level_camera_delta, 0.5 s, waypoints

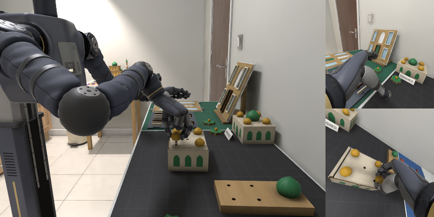R 37 265 719, 0 100 0, 96 0 -29, 21, tips 15 30 124, 24 63 125, 5 69 125, -10 42 56, -22 41 51. L 86 239 1051, 79 58 -18, -48 41 -78, 96, tips 15 20 118, 21 -114 119, 4 -115 121, -13 -115 117, -29 -113 96. Base. Camera 378, 0 24 97, 100 2 0

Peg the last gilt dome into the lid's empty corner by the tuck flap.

R500505500500500500485t502517494i499490497m500491497r500500500l500500500 L500500500t500500500i500499499m500500500r500500500l500500500
